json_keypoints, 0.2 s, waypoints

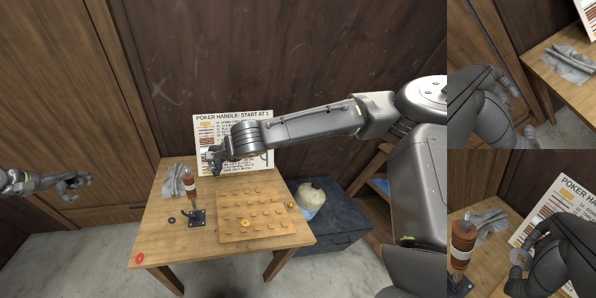R 469 -48 273, -2 26 -97, 99 16 2, 12, tips 15 22 91, 14 55 92, 5 38 53, -9 36 47, -18 35 43. L 524 370 201, -9 -33 -94, -97 25 0, 25, tips 13 -13 91, 14 -65 92, 5 -36 62, -8 -33 56, -18 -33 50. Base. Camera 138 -17 620, 76 -16 -62, -21 -98 0
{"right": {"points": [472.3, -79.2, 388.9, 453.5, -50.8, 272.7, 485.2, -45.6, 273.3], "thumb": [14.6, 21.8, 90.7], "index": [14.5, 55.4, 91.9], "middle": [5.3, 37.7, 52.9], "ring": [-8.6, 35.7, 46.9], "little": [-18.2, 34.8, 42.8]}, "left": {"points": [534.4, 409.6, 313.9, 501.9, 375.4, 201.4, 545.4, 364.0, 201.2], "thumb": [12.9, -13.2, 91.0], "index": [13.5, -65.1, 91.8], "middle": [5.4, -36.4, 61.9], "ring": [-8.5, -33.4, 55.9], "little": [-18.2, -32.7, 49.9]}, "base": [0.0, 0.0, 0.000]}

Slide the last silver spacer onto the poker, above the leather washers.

{"right": {"points": [458.7, -52.7, 410.3, 452.1, -21.8, 294.1, 472.1, -22.3, 294.6], "thumb": [14.5, 25.9, 89.1], "index": [15.7, 49.0, 89.1], "middle": [5.3, 37.2, 53.6], "ring": [-8.7, 35.9, 46.6], "little": [-17.6, 34.0, 43.5]}, "left": {"points": [534.5, 409.6, 314.0, 501.6, 375.4, 201.4, 545.8, 363.9, 201.3], "thumb": [12.9, -13.1, 91.0], "index": [13.9, -65.3, 91.7], "middle": [5.4, -37.0, 61.4], "ring": [-8.5, -33.3, 55.8], "little": [-18.0, -32.7, 50.0]}, "base": [0.0, 0.2, 0.000]}
